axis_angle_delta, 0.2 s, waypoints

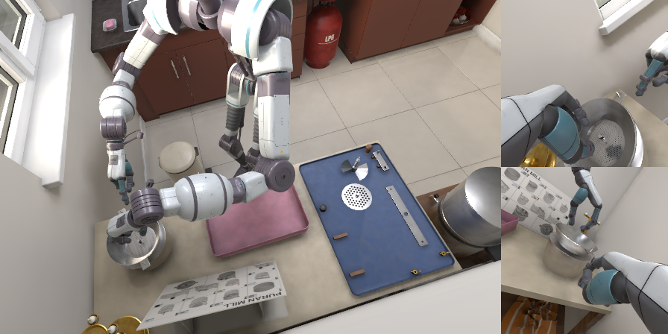R 656 -119 102, 22 14 -97, 83 50 26, 0, tips 45 96 117, 40 136 150, 8 50 80. L 784 106 192, 6 -4 -100, -72 69 -7, 29, tips 22 -33 153, 30 -83 154, 5 -83 154. Base. Camera 752 675 1113, -37 -35 -86, -56 83 -9

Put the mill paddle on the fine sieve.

right position: -0.1 0.0 0.0; rotation: -0.96 -0.22 -0.16 0.1; thumb: 0.0 0.0 0.0; index: 0.0 -0.1 0.0; middle: 0.0 0.0 0.0
left position: -2.0 5.1 2.1; rotation: -0.06 0.19 0.98 2.8; gripper: 2.9; thumb: 0.0 0.0 0.0; index: 0.0 0.0 0.0; middle: 0.1 0.0 0.1
base: 0.0 0.0 0.0
